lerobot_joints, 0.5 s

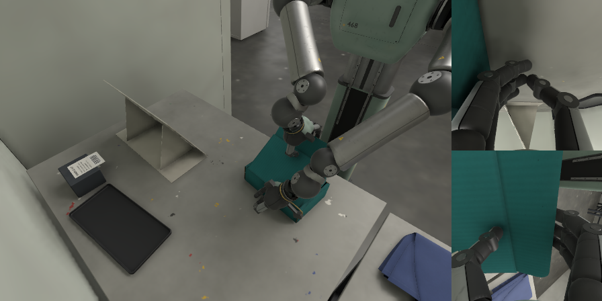R joints 101 -11 -135 56 -69 67 -24, 486 19 994, -57 4 -82, -82 6 57, 66, tips 0 -44 145, 23 39 147, 0 39 147, -23 41 147. L joints 80 8 -126 48 -23 30 -26, 682 0 836, 9 -53 -84, 100 7 6, 0, tips 0 8 145, 23 -2 146, 0 -6 147, -23 -18 146. Torso joints 814. Base. Camera 1100 263 1583, -50 -49 -71, -68 73 -3
{"right_j1.pos": 101.0, "right_j2.pos": -11.4, "right_j3.pos": -134.9, "right_j4.pos": 56.3, "right_j5.pos": -69.4, "right_j6.pos": 66.8, "right_j7.pos": -23.7, "right_grip.pos": 52, "right_thumb_x.pos": 0.0, "right_thumb_y.pos": -44.2, "right_thumb_z.pos": 144.9, "right_index_x.pos": 23.0, "right_index_y.pos": 38.7, "right_index_z.pos": 146.7, "right_middle_x.pos": 0.0, "right_middle_y.pos": 39.2, "right_middle_z.pos": 146.7, "right_ring_x.pos": -23.0, "right_ring_y.pos": 40.6, "right_ring_z.pos": 146.7, "left_j1.pos": 79.5, "left_j2.pos": 8.5, "left_j3.pos": -125.6, "left_j4.pos": 48.0, "left_j5.pos": -22.7, "left_j6.pos": 30.0, "left_j7.pos": -26.4, "left_grip.pos": 0, "left_thumb_x.pos": 0.0, "left_thumb_y.pos": 8.2, "left_thumb_z.pos": 144.9, "left_index_x.pos": 23.0, "left_index_y.pos": -2.3, "left_index_z.pos": 146.1, "left_middle_x.pos": 0.0, "left_middle_y.pos": -6.3, "left_middle_z.pos": 147.1, "left_ring_x.pos": -23.0, "left_ring_y.pos": -17.6, "left_ring_z.pos": 146.0, "t1.pos": 814.3, "forward.pos": 0.0, "left.pos": 0.0, "turn_left.pos": 0.0}

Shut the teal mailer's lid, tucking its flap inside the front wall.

{"right_j1.pos": 100.1, "right_j2.pos": -15.6, "right_j3.pos": -142.6, "right_j4.pos": 50.9, "right_j5.pos": -66.9, "right_j6.pos": 75.3, "right_j7.pos": -25.7, "right_grip.pos": 49, "right_thumb_x.pos": 0.0, "right_thumb_y.pos": -42.0, "right_thumb_z.pos": 144.9, "right_index_x.pos": 23.0, "right_index_y.pos": 32.4, "right_index_z.pos": 145.7, "right_middle_x.pos": 0.0, "right_middle_y.pos": 37.6, "right_middle_z.pos": 146.3, "right_ring_x.pos": -23.0, "right_ring_y.pos": 40.7, "right_ring_z.pos": 146.7, "left_j1.pos": 79.4, "left_j2.pos": 8.5, "left_j3.pos": -125.6, "left_j4.pos": 47.9, "left_j5.pos": -22.4, "left_j6.pos": 29.7, "left_j7.pos": -26.6, "left_grip.pos": 0, "left_thumb_x.pos": 0.0, "left_thumb_y.pos": 5.9, "left_thumb_z.pos": 144.0, "left_index_x.pos": 23.0, "left_index_y.pos": -2.4, "left_index_z.pos": 146.0, "left_middle_x.pos": 0.0, "left_middle_y.pos": -2.1, "left_middle_z.pos": 146.2, "left_ring_x.pos": -23.0, "left_ring_y.pos": -19.0, "left_ring_z.pos": 146.2, "t1.pos": 814.1, "forward.pos": -0.1, "left.pos": -0.2, "turn_left.pos": 0.0}
